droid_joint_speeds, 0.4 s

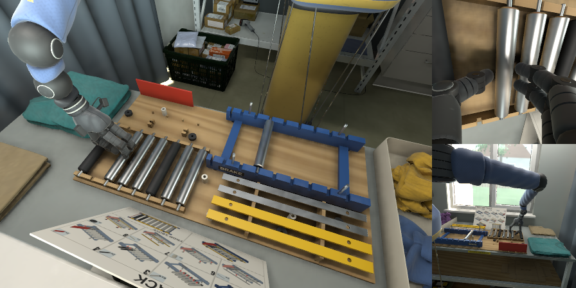R joints 88 60 -118 69 -55 28 18, 786 -630 56, 3 33 -94, 7 94 33, 33, tips 0 -29 177, 15 27 178, -15 28 179. Torso joints 822. Base. Camera 1105 -225 653, -57 -14 -81, -24 97 0

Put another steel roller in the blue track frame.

[-0.04, -0.03, -0.02, -0.02, 0.06, 0.01, 0.05, 0.78, 0.000, 0.000, 0.000, 0.000, 0.000, 0.000, 0.000, 0.000, 0.000, -0.002, 0.000, 0.000, 0.000]
